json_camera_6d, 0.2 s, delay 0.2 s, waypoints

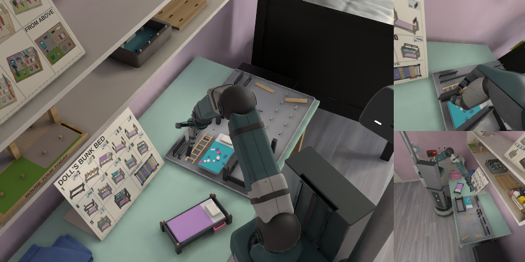R -20 42 1737, -9 83 56, -10 -56 82, 4, tips 16 34 124, 16 61 125, 6 45 63. Base. Camera 1508, -1 -66 -75
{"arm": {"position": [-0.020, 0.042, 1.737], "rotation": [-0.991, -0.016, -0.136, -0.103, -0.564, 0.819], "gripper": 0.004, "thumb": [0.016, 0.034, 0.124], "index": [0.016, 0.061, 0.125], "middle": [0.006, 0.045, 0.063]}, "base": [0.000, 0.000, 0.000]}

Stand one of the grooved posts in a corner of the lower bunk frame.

{"arm": {"position": [-0.005, 0.061, 1.721], "rotation": [-0.970, -0.242, 0.020, 0.130, -0.448, 0.885], "gripper": 0.000, "thumb": [0.016, 0.047, 0.119], "index": [0.018, 0.048, 0.120], "middle": [0.006, 0.045, 0.062]}, "base": [0.001, 0.000, 0.000]}
